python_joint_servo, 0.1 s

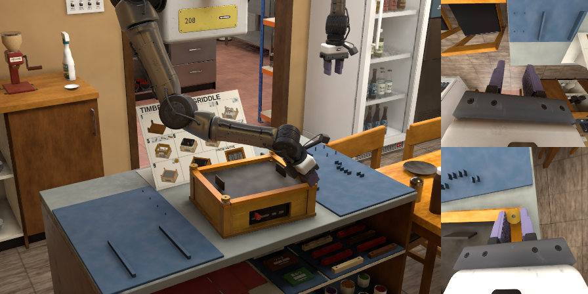R joints 25 -6 -51 63 42 -60 130, 433 155 134, -1 56 -83, 100 -1 -1, 23. L joints 9 121 -91 128 44 -11 -145, 61 559 335, 1 0 -100, -19 -98 0, 36. Torso joints 652. Base. Camera 1552 -826 846, -79 47 -38, 51 86 0
right.servo_j([0.432, -0.098, -0.892, 1.107, 0.733, -1.048, 2.267])
right.gripper.move(0.023)
left.servo_j([0.151, 2.104, -1.587, 2.241, 0.760, -0.190, -2.526])
left.gripper.move(0.036)
torso.move(0.652)
base.move(0.000, 0.000, 0.000)

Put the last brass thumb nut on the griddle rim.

right.gripper.move(0.036)
